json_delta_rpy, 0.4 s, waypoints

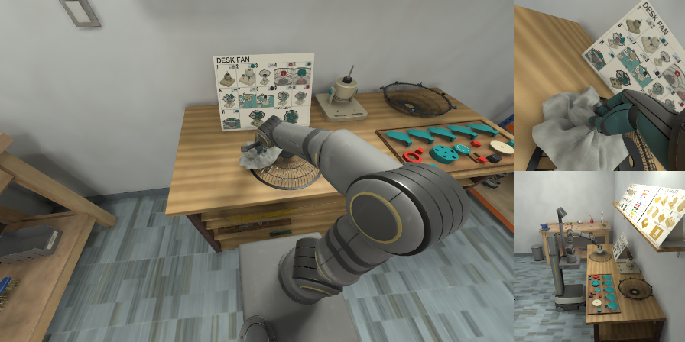R 464 67 53, 1 0 -100, 100 -1 1, 0, tips 19 42 102, 19 53 107, 5 35 101. Base. Head -9 53. Camera 13 148 533, 60 -9 -79, -15 -99 0

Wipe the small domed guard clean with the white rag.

{"arm": {"position": {"x": -10.1, "y": -0.9, "z": -1.2}, "rotation": {"roll": 0.0, "pitch": 0.3, "yaw": 0.3}, "thumb": {"thumb_x": -0.4, "thumb_y": 28.4, "thumb_z": -19.3}, "index": {"index_x": -3.8, "index_y": -32.8, "index_z": -16.8}, "middle": {"middle_x": -1.0, "middle_y": -1.6, "middle_z": -1.1}}, "base": {"forward": 0.3, "left": -0.5, "turn_left": 0.0}, "head": {"pan": -0.4, "tilt": -0.5}}
